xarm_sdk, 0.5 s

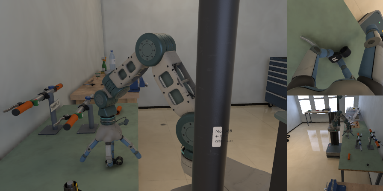R 416 392 23, -3 -1 -100, -100 -2 3, 23, tips 0 -20 155, 114 0 146, 0 23 157, -114 0 146. Base. Camera -364 277 496, 97 -3 -26, -4 -100 -2
arm.set_servo_cartesian([416.5, 391.7, 23.1, 178.4, -0.4, -88.8])
arm.set_gripper_position(124)
arm.move_thumb(0.0, -19.7, 155.1)
arm.move_index(114.2, 0.0, 145.7)
arm.move_middle(0.0, 22.7, 156.9)
arm.move_ring(-114.4, 0.0, 145.7)
base.move(0.0, 0.0, 0.0)

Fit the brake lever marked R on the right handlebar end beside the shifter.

arm.set_servo_cartesian([410.8, 413.3, 80.3, 185.6, 9.3, -87.7])
arm.set_gripper_position(45)
arm.move_thumb(0.0, 15.7, 128.8)
arm.move_index(100.5, 0.0, 154.2)
arm.move_middle(0.0, -30.5, 105.6)
arm.move_ring(-102.2, 0.0, 153.5)
base.move(-0.1, 0.0, 0.0)
